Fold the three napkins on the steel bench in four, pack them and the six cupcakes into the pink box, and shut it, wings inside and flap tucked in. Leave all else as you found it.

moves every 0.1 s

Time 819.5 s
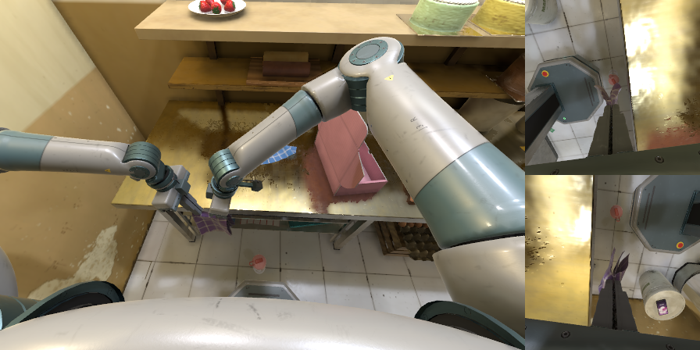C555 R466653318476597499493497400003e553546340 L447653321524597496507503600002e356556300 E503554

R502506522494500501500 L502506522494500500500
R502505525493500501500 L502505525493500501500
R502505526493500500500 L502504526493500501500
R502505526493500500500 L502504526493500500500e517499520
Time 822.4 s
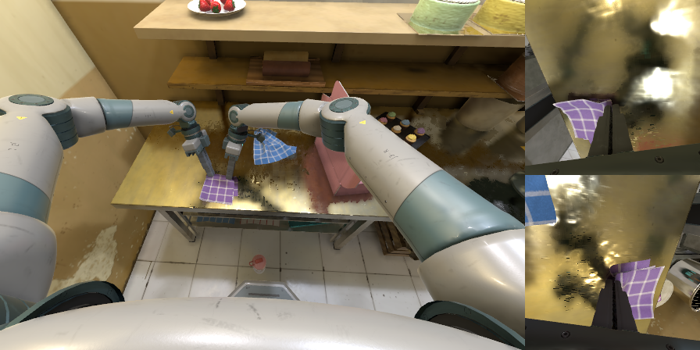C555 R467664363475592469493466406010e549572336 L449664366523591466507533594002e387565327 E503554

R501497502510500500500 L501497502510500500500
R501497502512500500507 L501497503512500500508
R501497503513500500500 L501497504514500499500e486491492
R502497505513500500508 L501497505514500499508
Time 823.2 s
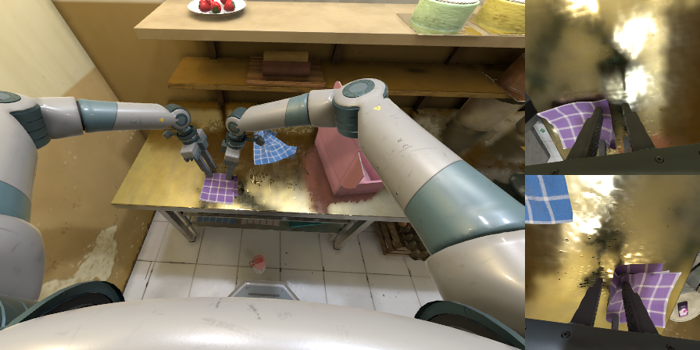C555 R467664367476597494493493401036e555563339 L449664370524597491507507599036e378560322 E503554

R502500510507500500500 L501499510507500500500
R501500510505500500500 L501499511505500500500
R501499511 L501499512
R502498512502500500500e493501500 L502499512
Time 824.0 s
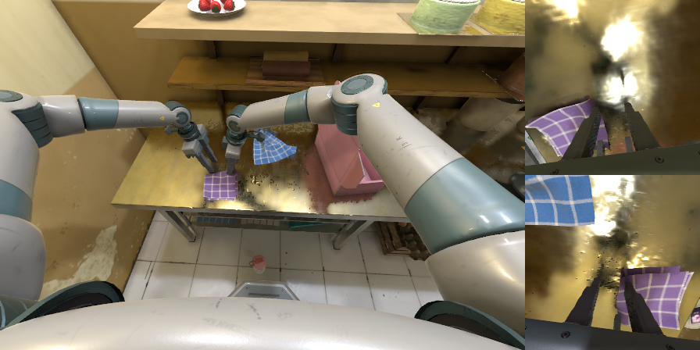C555 R467663374476597501493500400044e553561339 L449663377524597498507500600044e379560323 E503554

R501479498 L501479498
R501473497 L501473496
R501469496 L501468496
R501468496 L501467496
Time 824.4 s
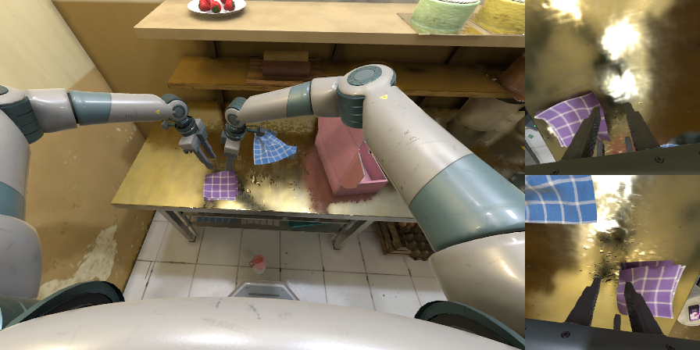C555 R467655374476597502493500400044e555556339 L449655377524597499507500600044e377556322 E503554

R501471496e501482501 L501471496e496484498
R501477497 L501477497
R501485498 L501486497
R501493498
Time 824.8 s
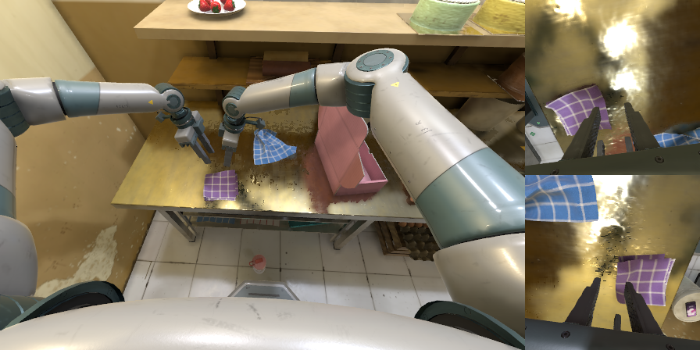C555 R467647373476597502493500400044e557550340 L449647376524597499507500600044e376551321 E503554

hold
hold
R509497495500500499500 L505499501500499501500
R519495492500499497497 L510498502500498501497
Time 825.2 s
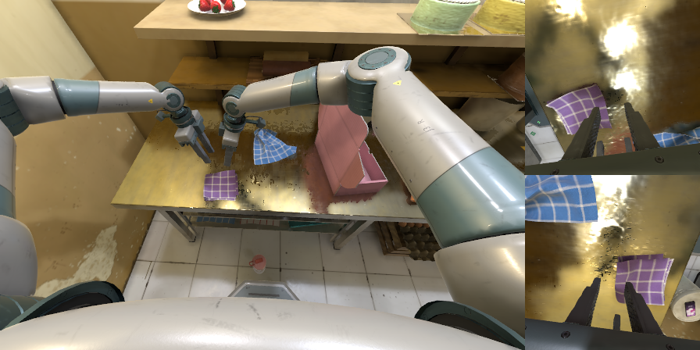C555 R468647372476597502493500400043e557550340 L449647376524597498507500600044e376551321 E503554

R532493488500499496500 L517498504500496502500
R540492486499498495500 L521498505500495503500
R545490483499498494500e528483499 L524498506500495504500
R548489482499498494497e529481498 L526498507500494505500
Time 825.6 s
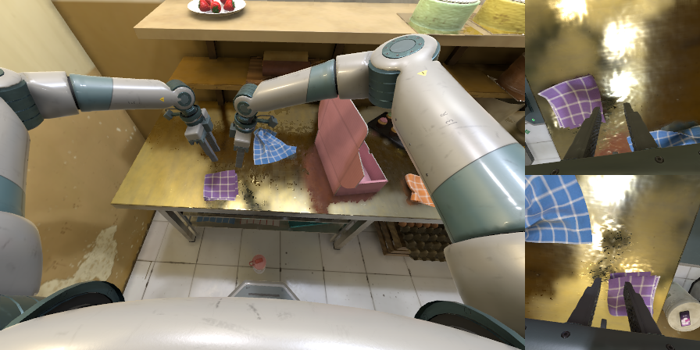C555 R481644368482598501495500400038e566545340 L456647378520598499501501600041e381551325 E503554

R549489481499498494500e532478496 L527498508499494505500
R550488481499498494500 L528499508499494505497
R548488482499499494500 L529498508500495505500
R545488484499499494500 L530499507500495505500
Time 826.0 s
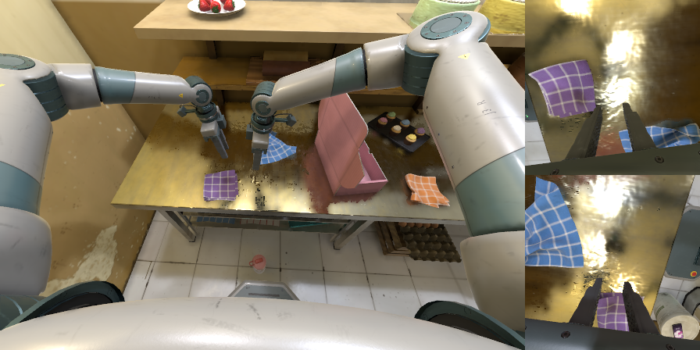C555 R497640362488599500497500400038e577537338 L465646381515599499495502600038e391549332 E503554

R541488486500499495500 L530498507500496504500
R538487487500499495500e524485493 L529499507500497504500
R536486488500500496500e524484492 L529501507500499504500
R536485488499500496500e525484491 L529505507501500504497
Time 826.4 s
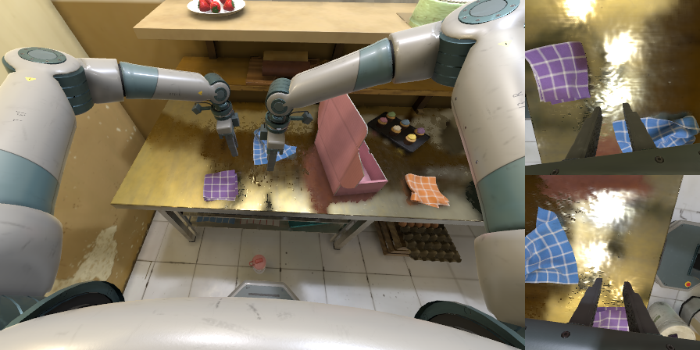C555 R510636358494600501497500400038e586531336 L475647384510600499491502600038e402549337 E503554

R536484488499500497500e526485490 L530510507501500504497
R535484488499500497500 L532514507501500505500
R533484489500500497500 L533518507500500505500
R531485490500500497500 L533519508500500504500
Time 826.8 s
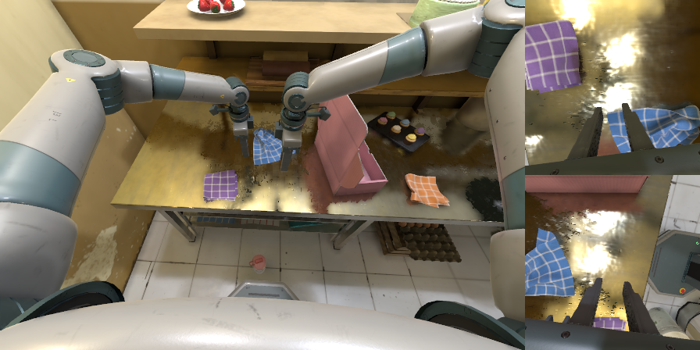C555 R521631355497600500497500400038e595526332 L485652387504600499491501600035e416551341 E503554

R528486491500500497500 L530520507500500504500
R524487492 L527519506501500503500
R519490493499500498500 L522516504501500503500
R514492494 L516513503
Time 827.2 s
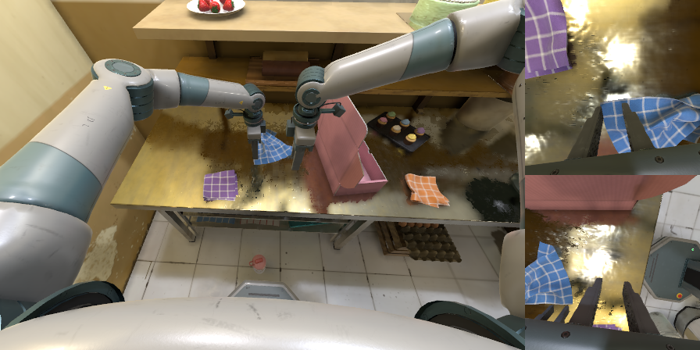C555 R529627353499600500497500400038e602522328 L494658390500600499491501600035e429557344 E503554

R508495496 L510507501501500501500
R503497497500500499500
hold
L499499499
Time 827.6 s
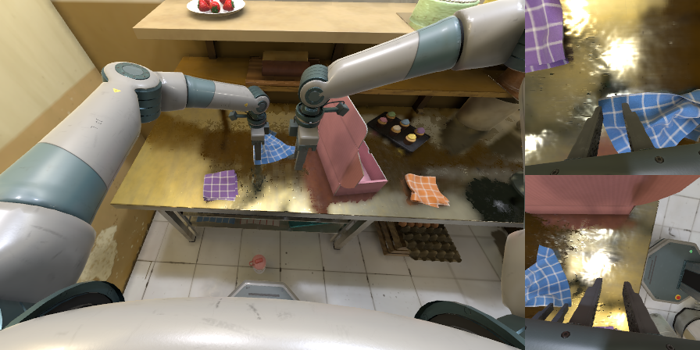C555 R531626352500600500498500400038e603521328 L496660390500600500491500600035e432558344 E503554

hold
hold
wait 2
R499499499 L498499499
hold
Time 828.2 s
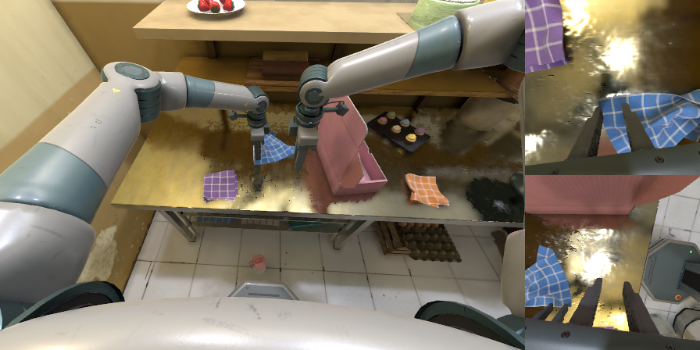C555 R531626352500600500498500400038e603521328 L495660390500600500491500600035e432558344 E503554

hold
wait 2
L500502499
L500506499
L500510500
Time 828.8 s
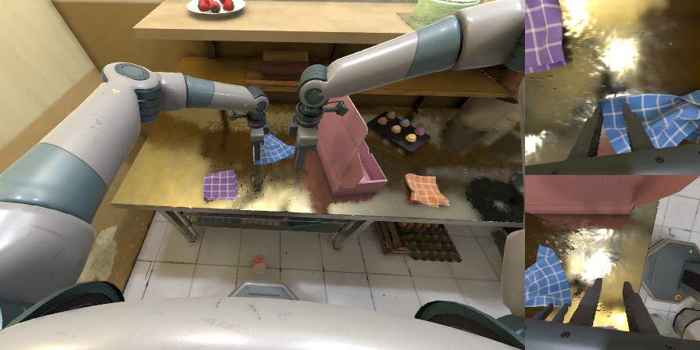C555 R531626352500600500497500400038e603521328 L495661390500600500491500600035e432559344 E503554

L499512501
L499512501
L499511501
L500509499
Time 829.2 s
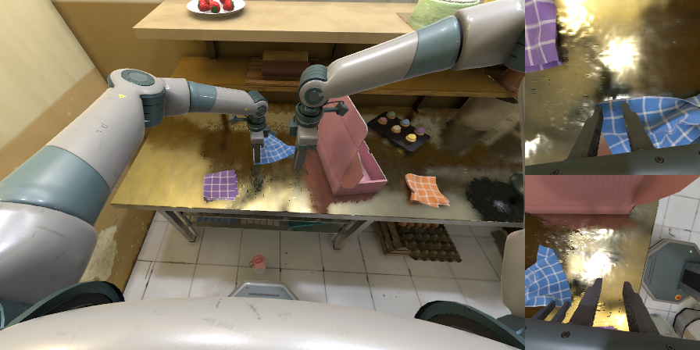C555 R531626352500600500498500400038e603521328 L495665391500600500491500600035e433562344 E503554

L500507499
L500505499
L500503499
hold
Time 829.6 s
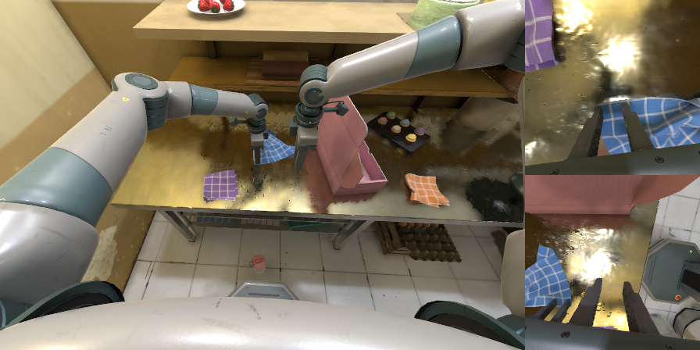C555 R531626352500600500498500400038e603521328 L495667391500600500491500600035e434564344 E503554

hold
hold
L500501498500500500494
L500501497500500500490
hold
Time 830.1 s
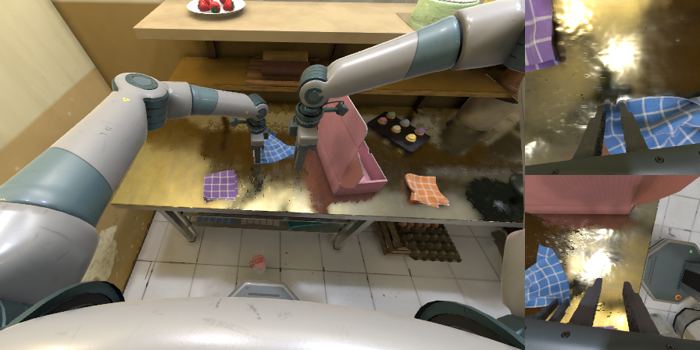C555 R531626352500600500497500400038e603522328 L495667391500600500491500600025e434564344 E503554

L499501496500500500494
hold
L499501496500500500495
hold
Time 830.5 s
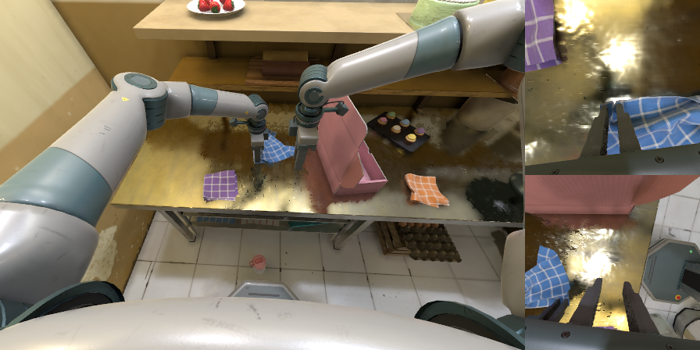C555 R531626352500600500497500400038e603522328 L495667390500600500491500600014e433563344 E503554

L500501496500500500495
L500501496
L500501496500500500497
L499501496
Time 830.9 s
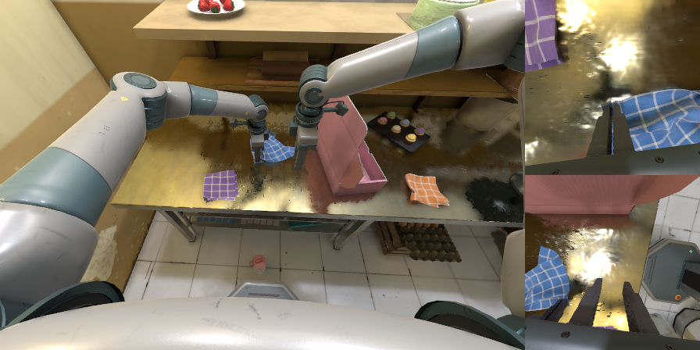C555 R531626352500600500498500400038e603522328 L495667390500600500491500600004e433563344 E503554

L499501496500500500495
L499501496
L500501496
L500501496
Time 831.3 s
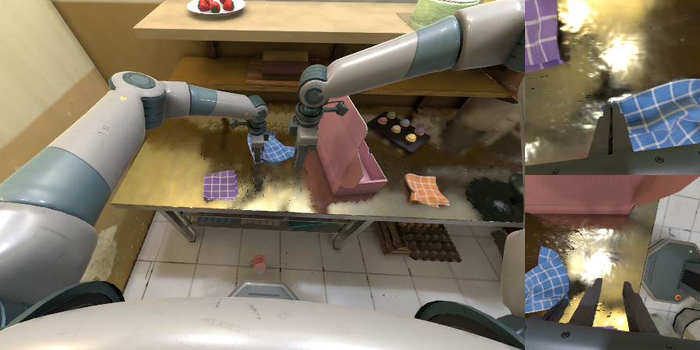C555 R531626352500600500498500400038e603522328 L495667389500600500491500600002e433563344 E503554

hold
hold
hold
hold
L499499495
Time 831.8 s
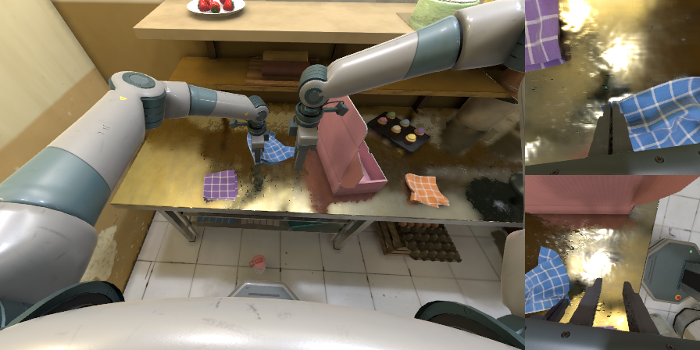C555 R531626352500600500498500400038e603522328 L496667389500600500491500600002e433563344 E503554

L500497493e500497500
L500495490e500496501
L500494488e499494501
L499495486
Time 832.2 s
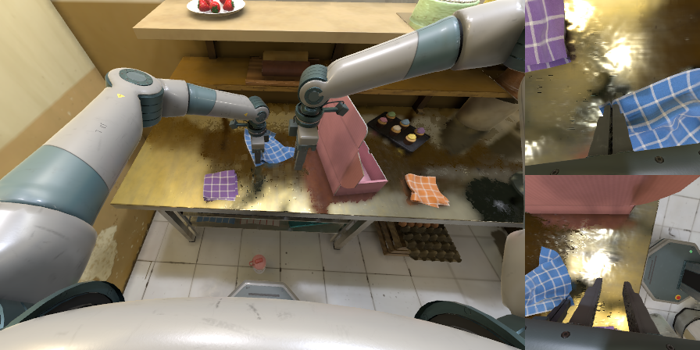C555 R531626352500600500498500400038e603521328 L496666386500600500491500600002e432561344 E503554

L498497484500501500500
L497498481500502500500
L496499479499503500500
L495499476499504500500
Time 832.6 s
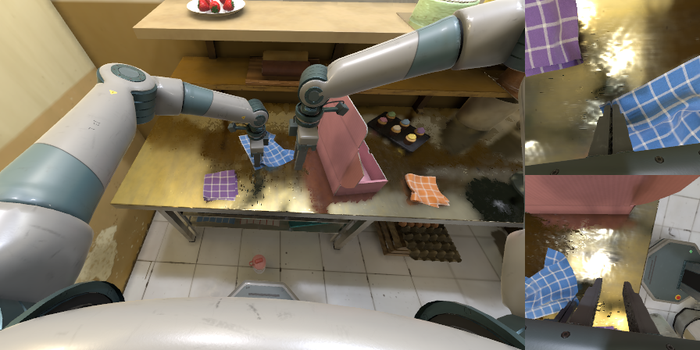C555 R531626352500600500498500400038e603521328 L495666380500600500493500600002e429559344 E503554

L494499474499505500500
L494499472500506500500
L493499471500506500500
L492499470500506500500
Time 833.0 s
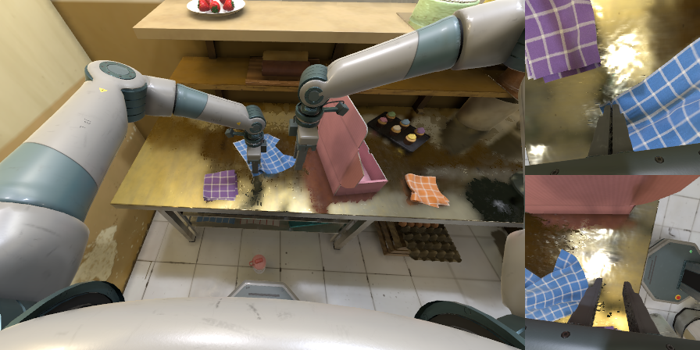C555 R531626352500600500497500400038e603521328 L493666372500600500499500600002e424557343 E503554

L492498470500506500500
L492499470500507500500
L492499470499507500500
L492500470499507500500e490496498
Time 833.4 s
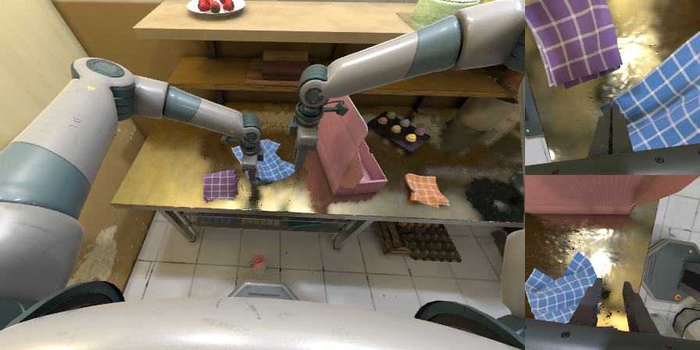C555 R531626352500600500497500400038e603521328 L491666362500600500507500600002e419556342 E503554

L492499471499507500500
L492499473500507500500
L493499475500506500500
L494499478500505500500
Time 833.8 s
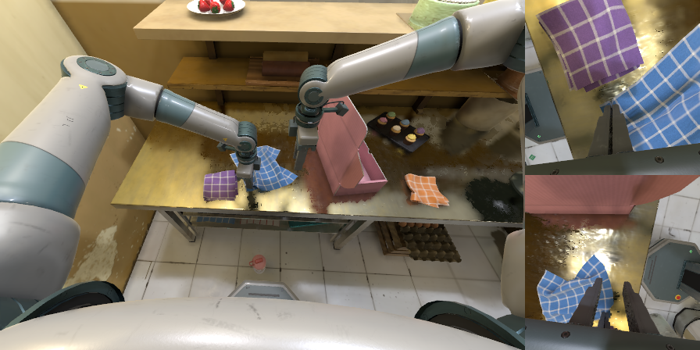C555 R531627352500600500497500400038e603522328 L488666353500600500515500599002e416555341 E503554

L495499481499504500500
L496499485499504500500
L496499488e493505498
L498499492500502500500e494508498
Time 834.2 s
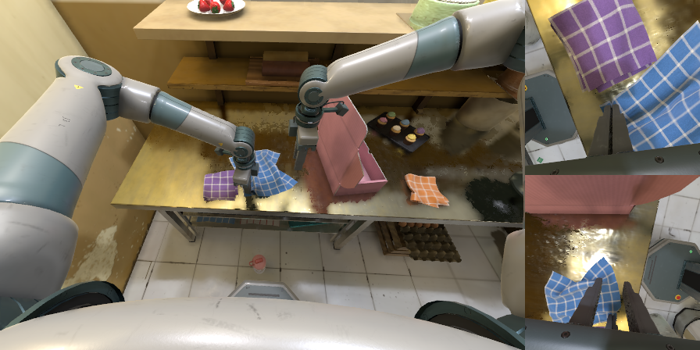C555 R531627352500600500497500400038e603522328 L487666348500600499519501598002e414555341 E503554

Le497506499
hold
hold
hold
hold
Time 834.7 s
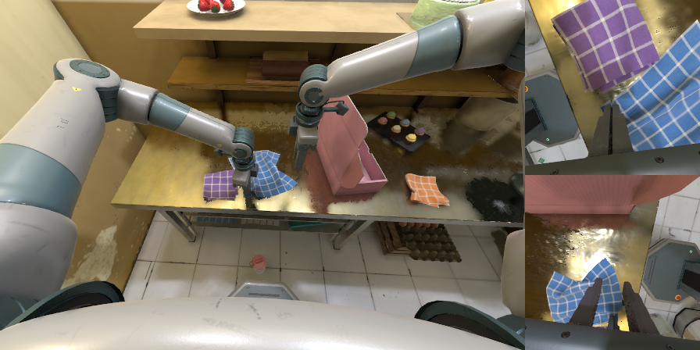C555 R531626352500600500498500400038e603521328 L487665347500600499520501598002e413556341 E503554

hold
R500503500501497499500
R500508502501493499500
R499514503502489498500e491507506
R499517504502486497500
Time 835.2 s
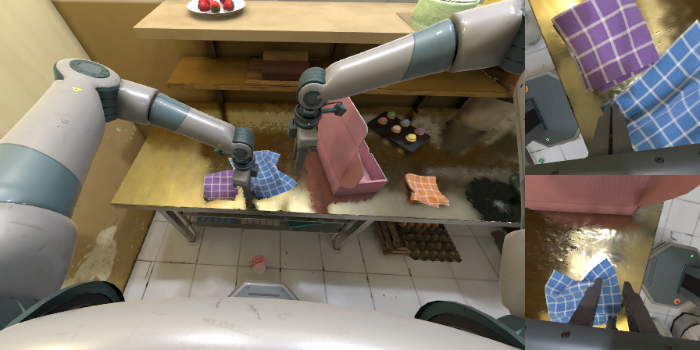C555 R531629353501600501504500400038e602523329 L487665347500600499520501598002e413556341 E503554

R499520504503484496500
R500521504503483495500
R500523504503482495500
R500524505502482496500
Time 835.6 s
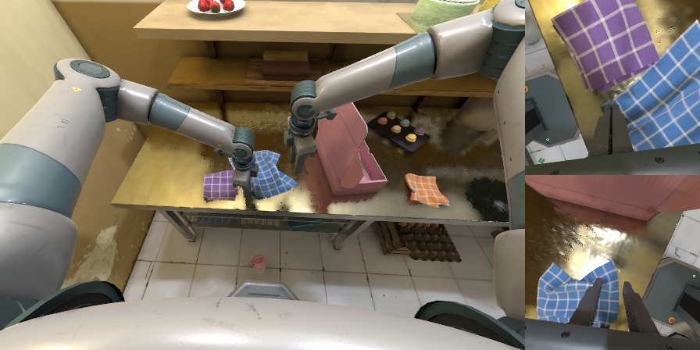C555 R530636355506600504523503403038e598526331 L487665347500600499520501598002e413556341 E503554

R500524505502483496500
R499523505502484496500
R499523505502485496500e486513507
R499524505501486497500e485514507
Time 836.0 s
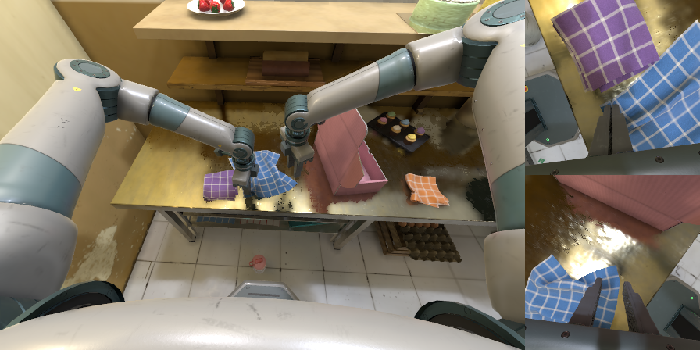C555 R530644357509599507542503409038e593531334 L487665347500600499520501598002e413556341 E503554

R499525505501487497500e486518507
R499526505501487497500e492526506
R500526506501487496500e496532505
R500526506501487496500e496531504 L500500499
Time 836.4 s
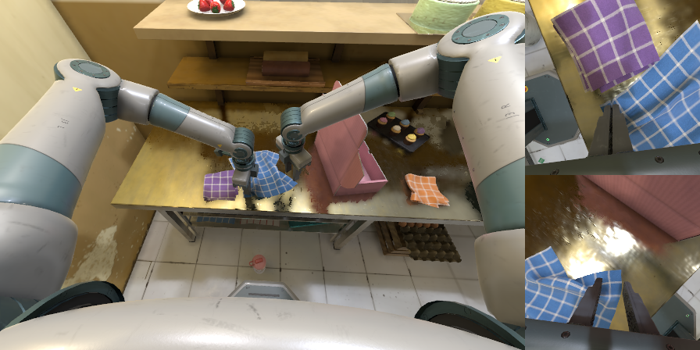C555 R530653359512599510555502417038e590538336 L487666347500600499520501598002e413556341 E503554

R500524505501489497500e493526504
R500522504501490498500e490520504
R500519503501493498500
R500517501500495499500
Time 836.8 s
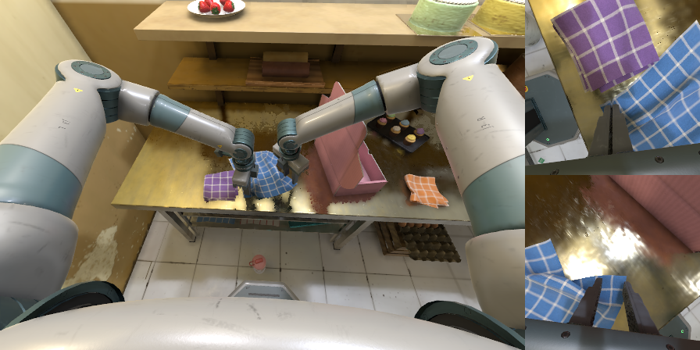C555 R530663361514598512565500424038e588546337 L487667347500600499520501598002e413556341 E503554

R500513501e496515501
R500509500500499500500e502516500
R500507499e504518499 Le499502500
R500505499e506518498
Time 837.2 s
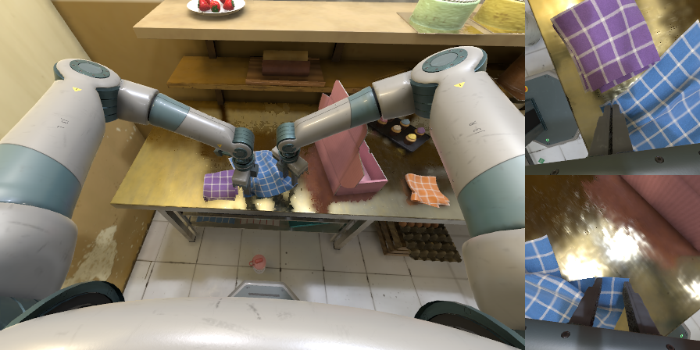C555 R530665361514598512567499426038e588549337 L487665347500600499520501598002e413555340 E503554

R500504499
R500503499
hold
R500501499501500500497
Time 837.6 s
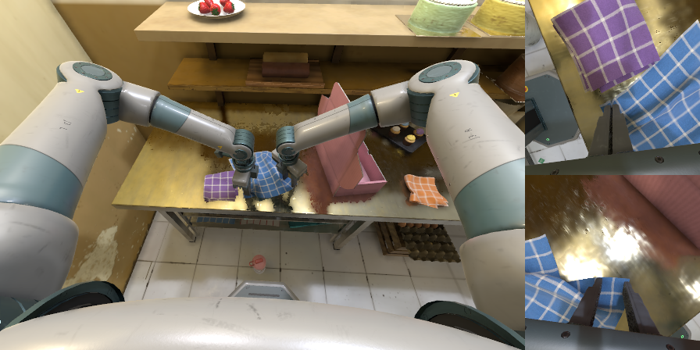C555 R530668362514598512567500426038e589554337 L487667347500600499520501598002e413557341 E503554

hold
hold
hold
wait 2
R501501498500500500494
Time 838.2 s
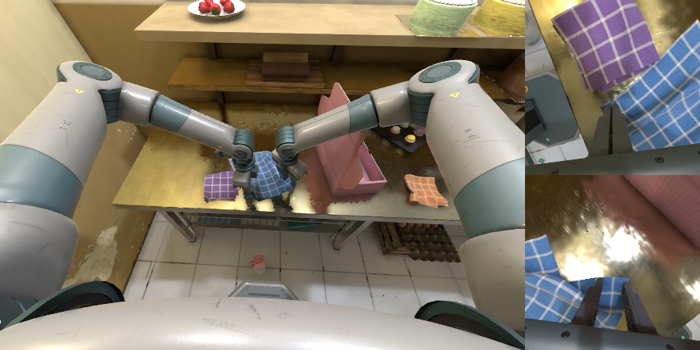C555 R530668362514598513567500426035e589554337 L487667347500600499520501598002e414557341 E503554

R502501498500500500490
R502501497
R502501497500500500494
R502501497
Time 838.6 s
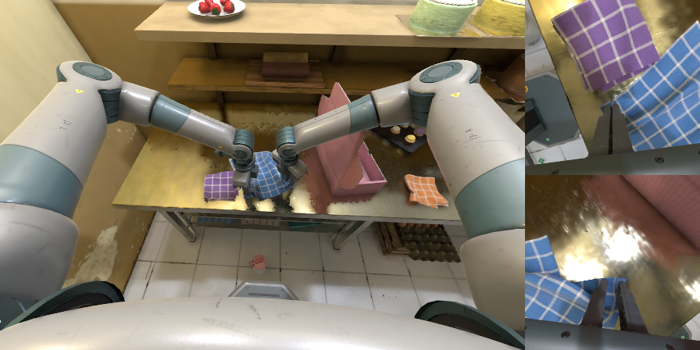C555 R530668361514598513567500426019e589554337 L487667347500600499520501598002e414557341 E503554

R502501497500500500495
R502501497
R502501497500500500496
R502501497
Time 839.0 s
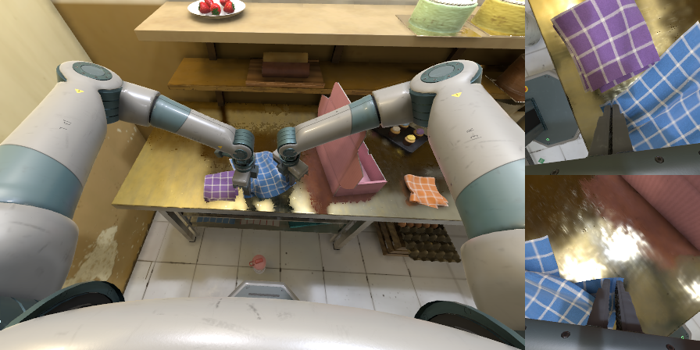C555 R531668361514598513567500426010e590554336 L487667347500600499520501598002e414557341 E503554

R502501497500500500497 L500499499
R502501496
R502501497500500500495
R502501496
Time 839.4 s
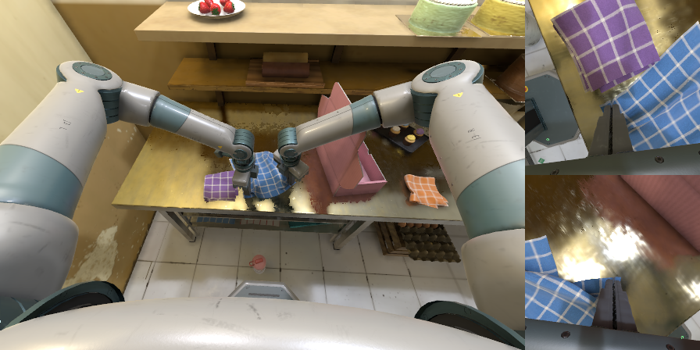C555 R531668360514598513567500426002e591554336 L487667347500600499520501598002e413557341 E503554

hold
R502501497
R502501497
hold
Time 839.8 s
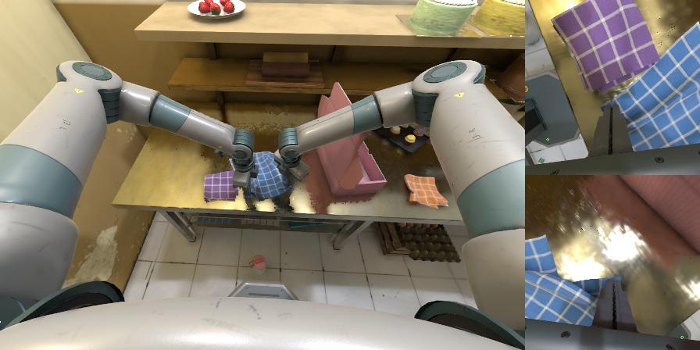C555 R531668360514598513567500426002e591554336 L487667347500600499520501598002e413557341 E503554

hold
hold
R502496497500502500500 L500495500501499500500
R502492495500504500500 L500491500501497500500
R503485493500507500500 L499486501500495500500
